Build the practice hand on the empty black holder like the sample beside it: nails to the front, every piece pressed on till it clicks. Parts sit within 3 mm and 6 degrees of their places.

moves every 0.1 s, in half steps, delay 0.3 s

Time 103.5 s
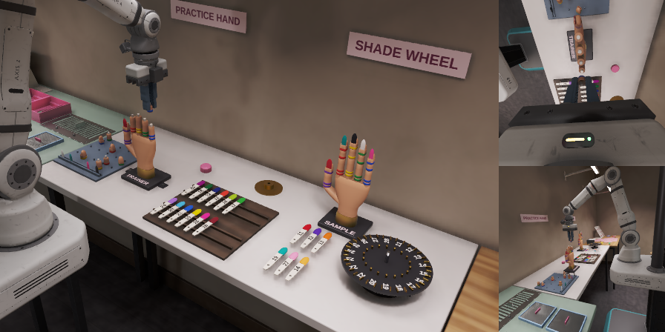C530 R433636559500600500557500582014e391535488

R501542502
R500534500
R499526498
R500520500
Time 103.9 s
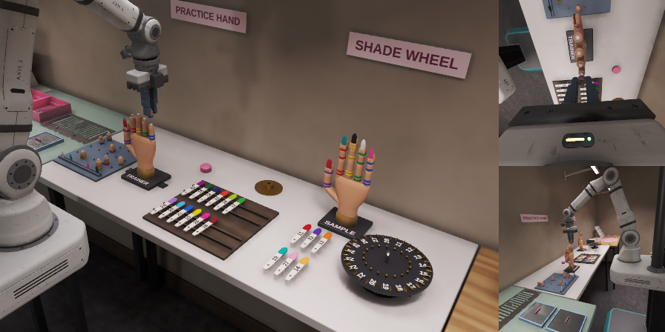C530 R433642560500600500557500582014e392536491

R500514500
R500512502
hold
hold
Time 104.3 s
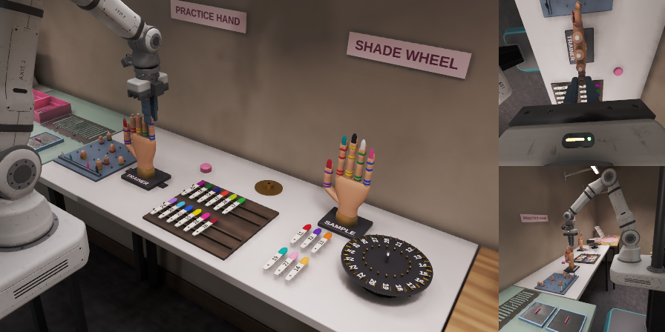C530 R433647559500600500557500582014e393537493

R500512500
R500520500
R500526500
R500532500
R500534502
